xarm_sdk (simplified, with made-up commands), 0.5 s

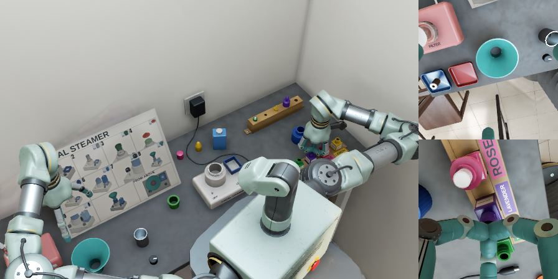R 218 -506 84, 0 0 -100, -42 91 0, 0, tips 0 -6 131, 6 3 132, -5 3 132. L 516 286 284, 0 0 -100, 0 -100 0, 142, tips 0 82 147, 71 -41 147, -71 -41 147. Base. Camera -238 459 1378, 45 -45 -77, -72 -70 -2
right.set_servo_cartesian([217.9, -506.0, 84.2, 179.9, 0.0, -155.1])
right.set_gripper_position(0)
right.move_thumb(0.0, -6.2, 131.4)
right.move_index(5.8, 3.1, 132.0)
right.move_middle(-5.4, 3.4, 131.7)
left.set_servo_cartesian([516.0, 285.7, 283.7, -179.9, 0.2, 0.0])
left.set_gripper_position(850)
left.move_thumb(0.0, 82.0, 146.6)
left.move_index(71.1, -41.0, 146.5)
left.move_middle(-71.1, -41.0, 146.5)
base.move(0.0, 0.0, 0.0)

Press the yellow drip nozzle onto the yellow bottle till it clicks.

right.set_servo_cartesian([217.1, -505.5, 106.2, 180.0, 0.0, -155.1])
right.set_gripper_position(159)
right.move_thumb(0.0, -21.9, 132.1)
right.move_index(17.5, 11.1, 132.3)
right.move_middle(-18.4, 11.4, 132.7)
left.set_servo_cartesian([514.8, 286.3, 284.3, -180.0, 0.1, 0.0])
base.move(-0.1, -0.2, 0.0)
